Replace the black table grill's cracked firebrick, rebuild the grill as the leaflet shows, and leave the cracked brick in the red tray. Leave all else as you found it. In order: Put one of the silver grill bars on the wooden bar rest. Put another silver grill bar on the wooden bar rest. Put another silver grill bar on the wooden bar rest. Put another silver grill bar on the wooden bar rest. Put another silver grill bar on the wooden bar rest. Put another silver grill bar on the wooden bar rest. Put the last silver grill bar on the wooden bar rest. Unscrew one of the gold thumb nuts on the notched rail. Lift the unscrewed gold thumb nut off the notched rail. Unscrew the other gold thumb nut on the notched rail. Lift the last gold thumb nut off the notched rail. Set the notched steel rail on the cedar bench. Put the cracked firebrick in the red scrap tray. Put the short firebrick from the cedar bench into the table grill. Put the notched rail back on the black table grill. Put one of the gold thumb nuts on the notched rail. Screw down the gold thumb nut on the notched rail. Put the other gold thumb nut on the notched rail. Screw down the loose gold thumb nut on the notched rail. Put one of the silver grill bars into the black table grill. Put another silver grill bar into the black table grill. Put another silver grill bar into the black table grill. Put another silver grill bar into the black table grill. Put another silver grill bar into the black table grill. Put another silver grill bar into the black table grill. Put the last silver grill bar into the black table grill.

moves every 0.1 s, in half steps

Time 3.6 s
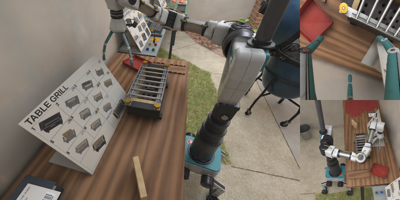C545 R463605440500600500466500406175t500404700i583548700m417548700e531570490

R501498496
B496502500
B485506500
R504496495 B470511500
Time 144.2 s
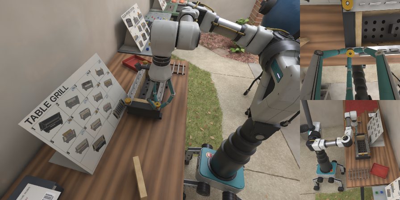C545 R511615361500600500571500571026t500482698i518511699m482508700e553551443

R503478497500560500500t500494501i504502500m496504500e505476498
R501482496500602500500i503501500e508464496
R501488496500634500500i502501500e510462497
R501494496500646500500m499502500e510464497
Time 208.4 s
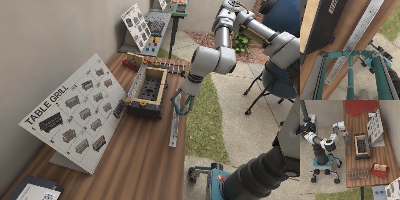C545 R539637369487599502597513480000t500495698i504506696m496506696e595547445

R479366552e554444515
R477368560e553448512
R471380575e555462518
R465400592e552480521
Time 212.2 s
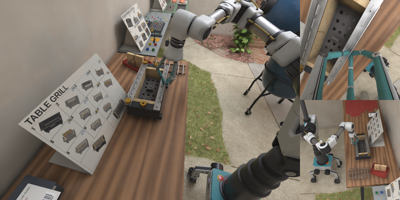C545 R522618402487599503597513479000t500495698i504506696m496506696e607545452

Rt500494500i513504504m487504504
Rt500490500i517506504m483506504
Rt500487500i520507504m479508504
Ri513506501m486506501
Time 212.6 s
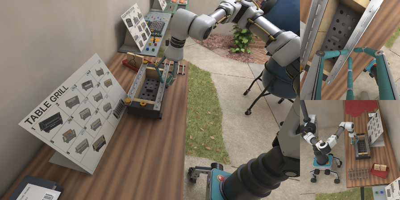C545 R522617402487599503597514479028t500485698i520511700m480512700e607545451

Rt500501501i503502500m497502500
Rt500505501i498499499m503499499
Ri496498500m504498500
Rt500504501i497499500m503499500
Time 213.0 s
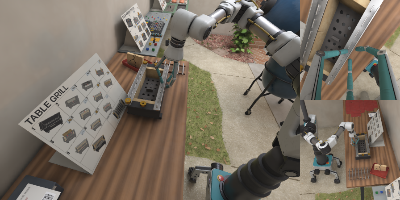C545 R522617402487599503597514479031t500486699i523512700m478513699e607545452

Rt500504501
Rt500504501
hold
Rt500500499
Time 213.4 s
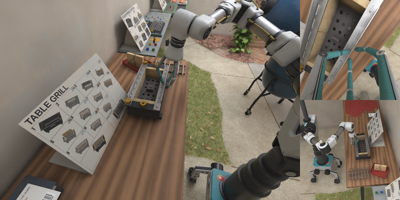C545 R522617402487599503597514479026t500490700i521512700m479513700e608545452

Rt500497499
R501498496t500493499
R501488496t500485501i498499500m502499500
R501470496t500480501i502501500m498501500
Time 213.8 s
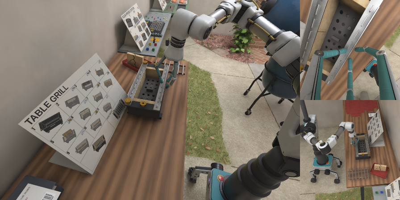C545 R522617402487599503597514479033t500479699i520512700m480512700e607545452

R496452488
R484442473501500498500t500497500
R462450446499502496500t500503500e448468460
R437468414499504491500e411470434
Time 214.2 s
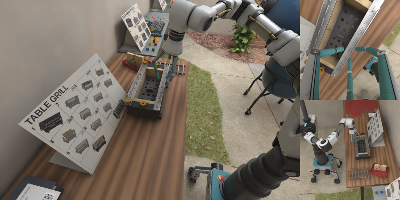C545 R519608397488599503597512479041t500472700i523513700m477514700e604541448

R419486388496504488500e385474410
R409496374496504486500
R409500374496504486500
R413502380496504488500e393506388
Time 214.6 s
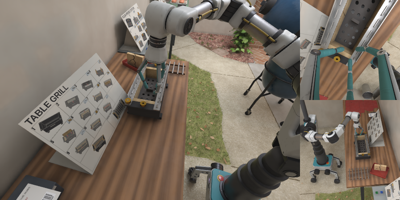C545 R504608377497600501597503476041t500473700i523513700m477514700e583537431

R431510401497504490500e417512405
R454524433498502495500e448514437
R475528462e469520468
R489520483e489514490
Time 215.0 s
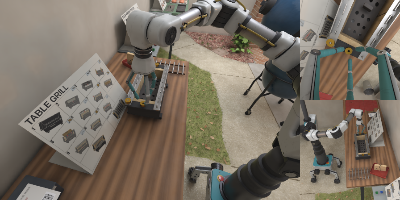C545 R496612365501600500597499475041t500473700i523513700m477514700e572539418

R496508492
hold
hold
hold
R501510498
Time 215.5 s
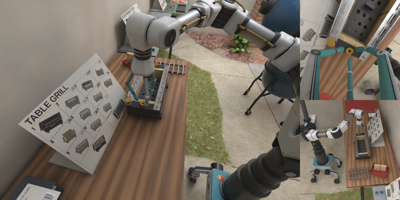C545 R496613365501600500597499475041t500473700i523513700m477514700e571540417

R499522497
R499530497
R499528496
hold
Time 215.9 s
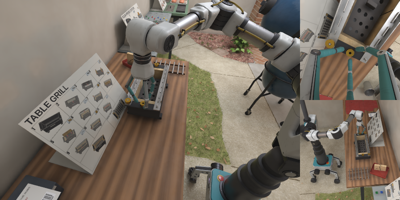C545 R495617365501600500597499475041t500473700i523513700m477514700e571542418

R503508497
hold
hold
hold
Rt500503500i497498500m502498500
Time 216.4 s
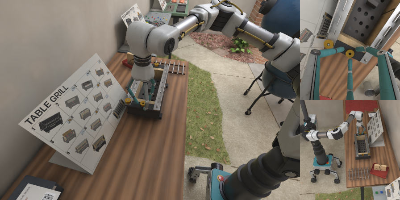C545 R495618365501600500597499475041t500473700i523513700m477514700e571543418

Rt500505500i495497500m504497500
Rt500505500i495497500m504497500
Rt500505500i495497500m505498500
Rt500505500i495497500m505498500
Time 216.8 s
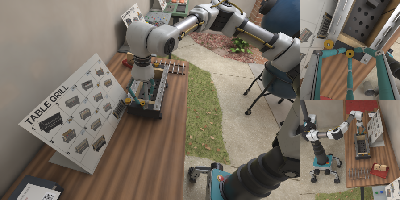C545 R495618365501600500597499475030t500478700i518510700m481511700e571543418

Rt500505500i495497500m505498500
Rt500501500i499500500m504497500
Rt500506498i492495497m507496497
Rt500516494i479488491m520489492
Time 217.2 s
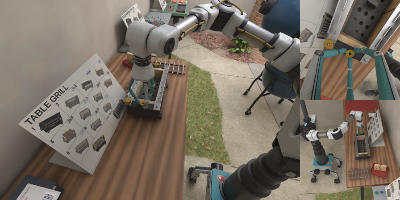C545 R495618365500600500597499475023t500481700i516509700m485509700e571543418

Rt500520492i474485488m524486489
hold
Rt500517494i474484488
Rt500516495m524487490
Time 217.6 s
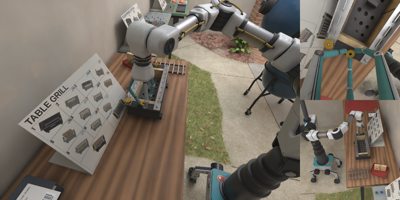C545 R495618365501600500597499475020t500484698i514509700m485508699e571543418

hold
R501494498
R501476498500496500500
R506456496500484500500
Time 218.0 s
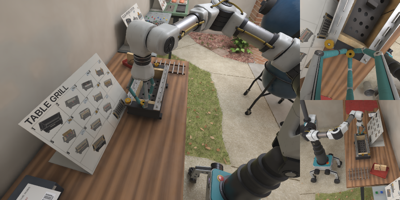C545 R495616365501600500597499476020t500484698i514509700m485508699e571542418

R522446491500450500500m525488490e509484505
R543452488500416500500e517488519
R563468484500392500500e523498531
R572486483500386500500t500518494i473482487m526487488e526506539
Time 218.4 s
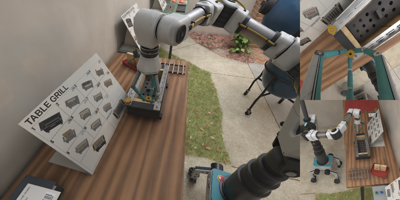C545 R503609363500600500597500523020t500484698i515509700m486509699e573540420

R565504485500408500500t500520493i470480485m529485487
R552516486500436500500t500523492i466479483m532484485
R531516490499466497500t500524491i464479481m533483484
R515510495
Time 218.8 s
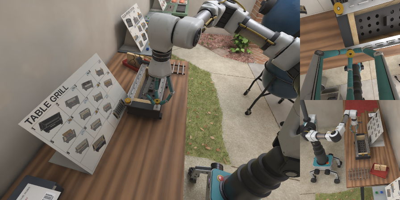C545 R510612362500600500583500556020t500484698i515508700m487509699e576542426

Ri465479482
hold
R501498496500500500500
R501498496
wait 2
R503500497500486500500
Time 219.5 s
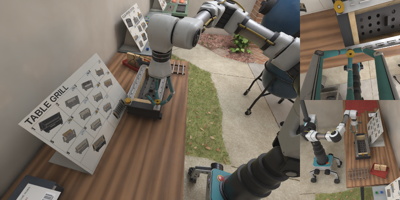C545 R511612362501600499582500558020t500484698i515509700m487509699e576542426

R503502497500472500500
R503504497500462500500
R502504494501460503500
R502506494501472503500
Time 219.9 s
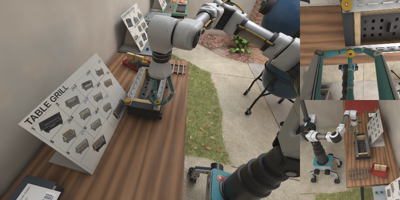C545 R511613361501600499570500572020t500484698i515509700m487509699e576544426

R502510494500484500500
R501512498e499504502
R501514498
R501512496500500500500
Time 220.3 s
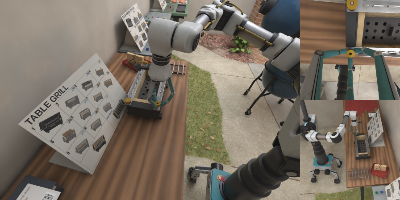C545 R511615361501600499565500576020t500484698i515508700m487509699e576545426

R503508497i464480482m533484484
R501502496
R501498496500504500500
R501496496500524500500
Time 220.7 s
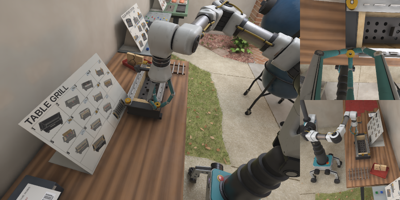C545 R511616361501600500565500576020t500484698i515509700m487509699e576546426

R501496496500550500500
R501496496500588500500
R501496496500618500500e507478498
R501496498500638500500t501523492i463481481m532483484
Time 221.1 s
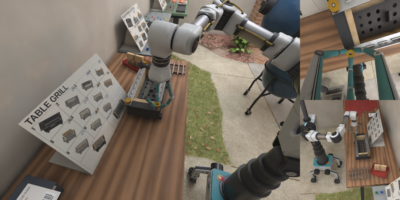C545 R511616361501600499591500542020t500484698i516508700m488510699e576544426

R501496498502646501500e505468491
R501496498502650501500
R501498498502650501500e509466493
R501498498500650500500t501524491i462482481m532483484
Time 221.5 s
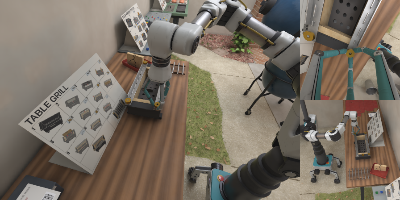C545 R511616361500600500591500458020t500484698i516508699m488509698e577539425

R503496499500650500500e508466490
R503498499500650500500
R503496499500650500500e508466488
R503496497500650500500
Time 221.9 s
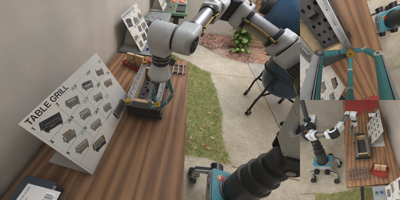C545 R510616362500600500536499407020t500484698i515508699m487509699e578533423

R503496497500650500500e509460482
R503498497500650500500t501523491
R503496497500650500500e510458478
R503496497501650498500
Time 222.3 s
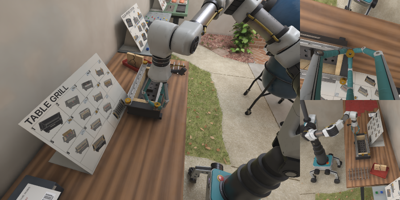C545 R511616362500600499442499418020t500484698i515508699m487509699e580526420

R504496495501650498500t501523492e510456472
R504496495503650499500
R504496495502650501500e511452464
R504496495502650501500
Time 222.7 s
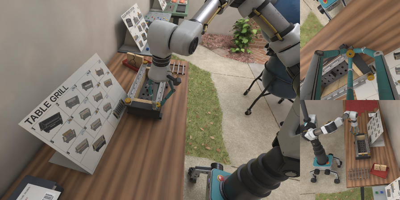C545 R511616362501600500400501492020t500484698i515509699m487509699e582518414

R504496495500650500500e512450455
R502496494500650500500
R502496494500650500500e506464460
R502496494503650499500e502484477
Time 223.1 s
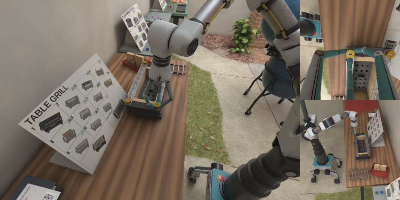C545 R511616362500600499431501572020t500484698i515509699m487509699e584510407

R502496494501650498500e499492485
R502496494501650498500
R502496494500642500500
R501496496502600501500t501522492i462481481
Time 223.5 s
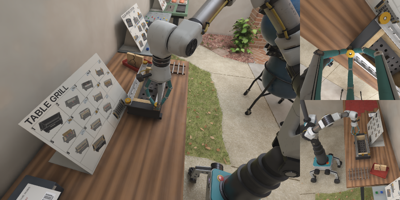C545 R511617361501600499510501599020t500484698i515509699m487509699e585507402

R501496496502554501500
Rt501522492
Rt501522492m532482484
Rt501522492
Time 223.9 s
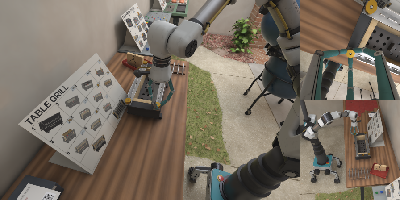C545 R511617361500600500533500594020t500484698i515509699m487509699e585505399

Rt501522492
Rt501511496i480490492m517491493
R501496496500502500500t500501500i500500501m501500500
R501496496500504500500t500499500i501500500m499501500
R501494496t500499500i501501500
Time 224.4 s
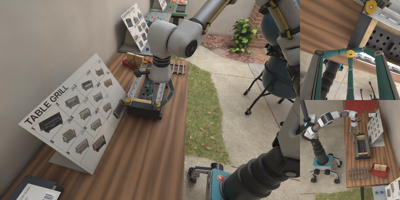C545 R511616361500600500534500594024t500483699i517510700m485511699e585505399

R501488498500498500500t500498499i501500499m499500499
R500480500500492500500t500497500i501501500m498501500
R500476500500464500500t500494500i504502499m494502500e502508520
R501478498500422500500t500495501i503502500e497522537
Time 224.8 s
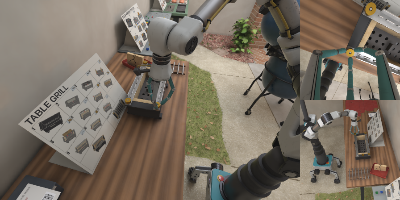C545 R511614361500600500529500596030t500479698i519511700m482512699e586504400

R501484498500384500500e491536550
R501492498498366499500t500499501e490546558
R501496498498358499500e487550555
R503498497500356500500
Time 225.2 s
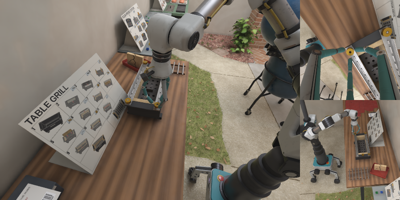C545 R511612361500600500468501595036t500476699i521512700m479513699e584511409

R503498497500356500500e486552546
R501498498500356500500m500500501
R501498498500356500500e487550536
R501498498500356500500
